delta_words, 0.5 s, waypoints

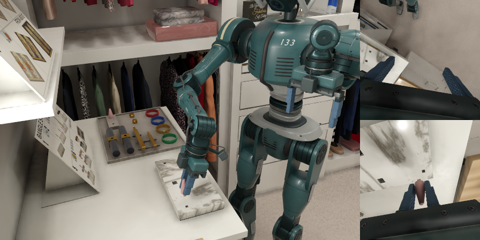R -7 621 753, -27 96 -11, 32 -1 -95, 22. L 330 375 735, 0 100 0, 64 0 -76, 110. Base. Camera 710, -2 46 89, 100 4 0

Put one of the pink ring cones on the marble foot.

R right 9 down 13 near 16 tipaway 0 close 22 L right 0
